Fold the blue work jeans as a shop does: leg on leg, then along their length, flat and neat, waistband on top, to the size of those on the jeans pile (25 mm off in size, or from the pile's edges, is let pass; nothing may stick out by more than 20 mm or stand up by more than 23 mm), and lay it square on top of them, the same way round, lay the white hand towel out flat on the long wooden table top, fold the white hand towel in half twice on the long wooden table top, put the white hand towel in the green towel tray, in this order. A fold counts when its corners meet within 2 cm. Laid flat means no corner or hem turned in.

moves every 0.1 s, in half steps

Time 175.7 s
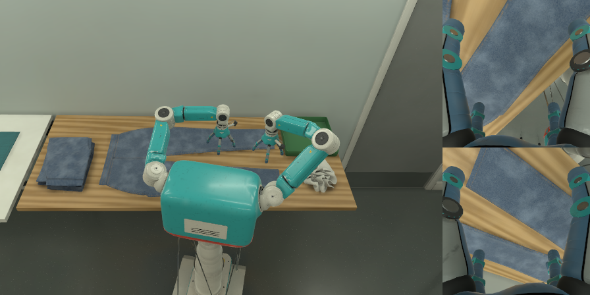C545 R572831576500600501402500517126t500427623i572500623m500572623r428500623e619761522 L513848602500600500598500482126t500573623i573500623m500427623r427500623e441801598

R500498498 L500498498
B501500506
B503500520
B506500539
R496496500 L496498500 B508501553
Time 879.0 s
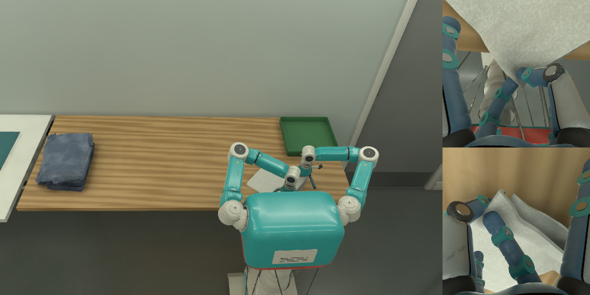C545 R628892580500600499438500422000t500469622i584500618m500469603r425500622e698828564 L601894544500600500562500578000t500508619i576500622m500495618r425500622e533827563

R487476513 L485472514
R486476516 L485472514500500500500
R484476516 L483474514
R484476516 L481476514
R485476514 L483476514
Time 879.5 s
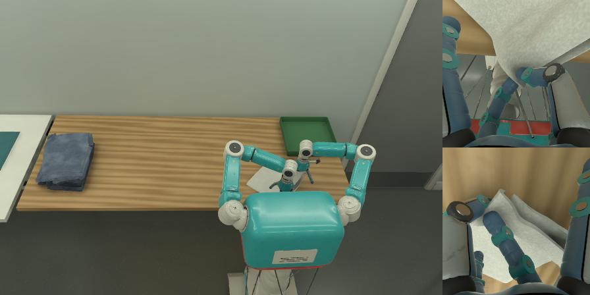C545 R624887584500600499438500422000t500469622i584500618m500469603r425500622e694826566 L597888548500600500563500578000t500508619i576500622m500495618r425500622e528823563

R483476514 L484476516
R484476516500502498500 L482476516
R484474516498502496500 L482474516498500498500
R484472516497500494500 L481474514498500496500
R484474516497500494500 L482472516497500494500
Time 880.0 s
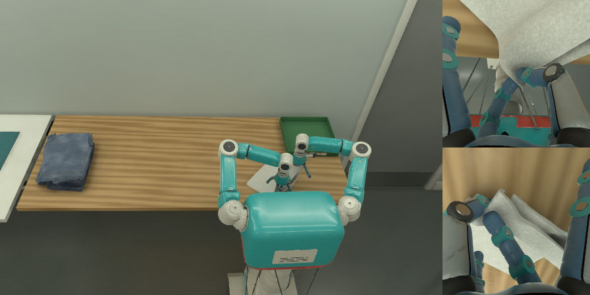C545 R619880589503600497437500422000t500469622i584500618m500469603r425500622e687823568 L592881554502600499563499578000t500508619i576500622m500495618r425500622e521821563

R482476516498500496500 L480474516495500494500
R482480518498500496500 L480476516496500496500
R482486518497500494500 L480480516496500496500
R482492516495500494500 L480486516496500496500
R480498516495500494500 L478492516495500494500
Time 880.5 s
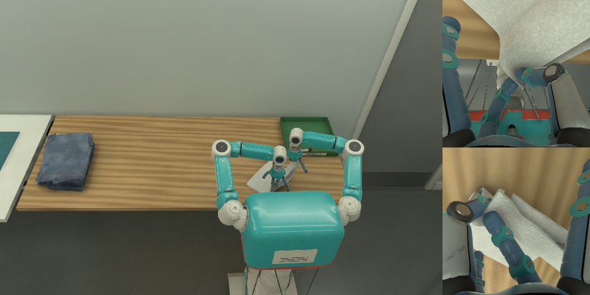C545 R614877594508599493437500422000t500469622i584500618m500469603r425500622e678822570 L587877559506600495563500578000t500508619i576500622m500495618r425500622e512821562

R480504518497500494500 L478500518495500494500
R478508518497500494500 L478506518495500494500
R478512516495500494500m500492489 L478512516495500494500
R480514516495500494500 L476514517495500494500
R480514516497500494500 L476514517495500494500
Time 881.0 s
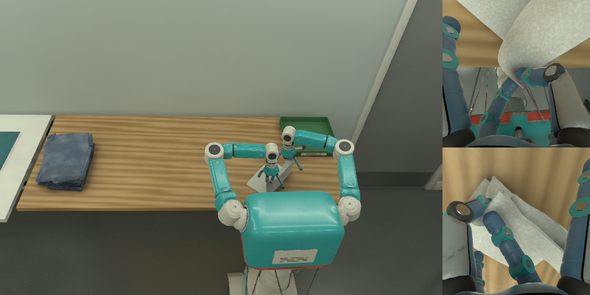C545 R608881599513599489437500422000t500469622i584500618m500469603r425500622e668825572 L581880564512599490562500578000t500508619i576500622m500495618r425500622e504826561

R480512516498500496500 L476514517497500494500
R479514514498500496500 L477516514497500494500
R481516514498500496500 L479516514498500496500
R481516514498500496500 L479516514498500498500
R483514514 L479518514498500498500
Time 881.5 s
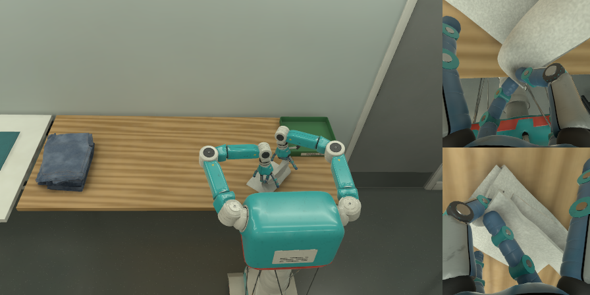C545 R603886603516598486437499422000t500469622i584500618m500469603r425500622e658829573 L575885568516598488562500578000t500508619i576500622m500495618r425500622e497831560

R483516512500500496500 L479518512498500496500
R483516512 L481516512498500496500
R487514509498500498500 L485514510498500496500
R491510507498500498500 L489512507
R494506505 L492508503
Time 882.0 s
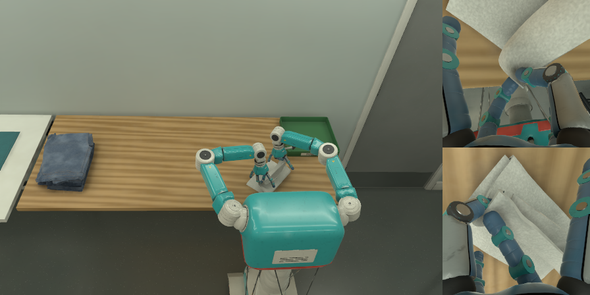C545 R599890606519597485437500422000t500469622i584500618m500469603r425500622e650832573 L571889572519597486563499578000t500508619i576500622m500495618r425500622e492835559

R494504503 L494504501498500500500
hold
L500500500500500500500
L500498498
hold
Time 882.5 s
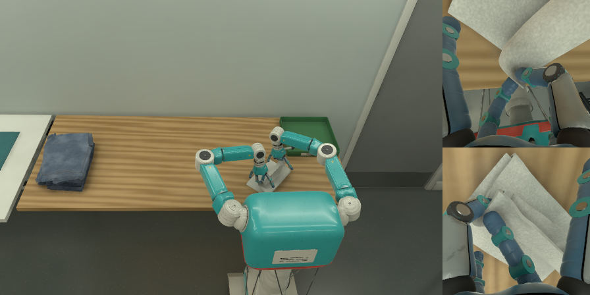C545 R599891606519597485437500422000t500469622i584500618m500469603r425500622e648833573 L571890572519597485562500578000t500508619i576500622m500495618r425500622e492836558

hold
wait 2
R500498500 L498500500
R496500502 L496502500
R492504505500500498500 L492506503498500498500
R490506505 L488508505
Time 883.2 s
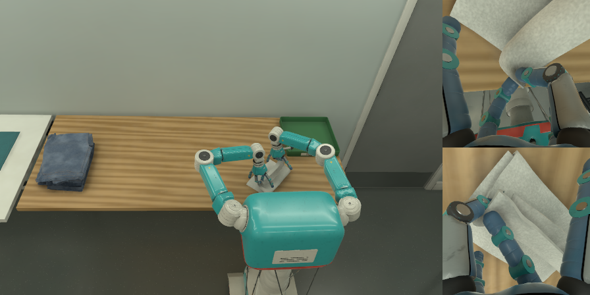C545 R598892607519597485437500422000t500469622i584500618m500469603r425500622e647834573 L570891573520597484562500578000t500508619i576500622m500495618r425500622e491836558

R489508507500500498500 L487510507498500498500
R487510509 L487512509498500496500
R485512512500500498500 L485514510
R485512512 L483514510498500496500
R485512510498500498500 L485514510
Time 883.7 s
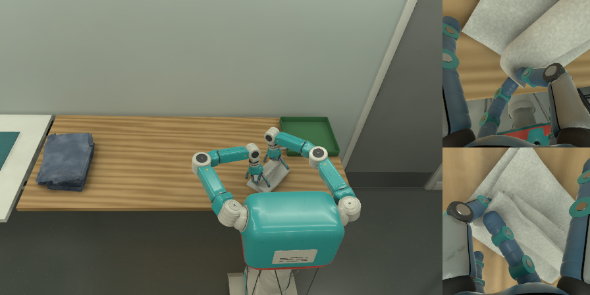C545 R594895610520597484438500422000t500469622i584500618m500469603r425500622e638837571 L566895576522596483562500578000t500508619i576500622m500495618r425500622e488840557

R487510509 L487512507498502498500
R489508507500500498500 L488510505498502498500
R490504505 L490508505498500498500
R494502503 L494504503
R496500502 L496502500
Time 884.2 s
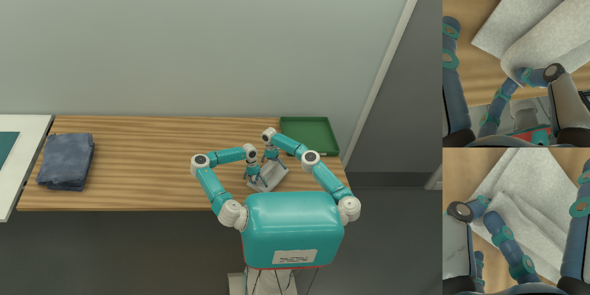C545 R592898612521596483437500422000t500469622i584500618m500469603r425500622e629841567 L564898578524595481563500578000t500508619i576500622m500495618r425500622e487842556

L498500500
hold
hold
hold
hold
R502494498 L502494496
